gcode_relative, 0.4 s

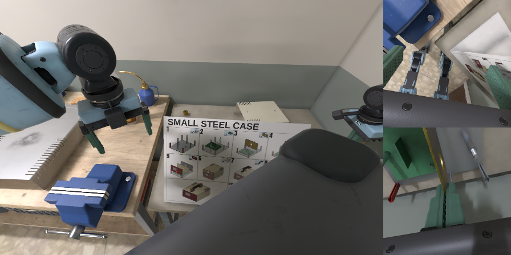R 135 -726 125, -12 -16 -98, 82 -58 0, 1. L 431 -31 267, 0 0 -100, 0 -100 0, 110. Base. Camera 121 -42 565, 61 -36 -70, -51 -86 0

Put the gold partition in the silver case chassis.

T1 G91 G1 X0.1 Y-0.1 Z-3.4 A0.0 B0.0 C0.0 S0.0
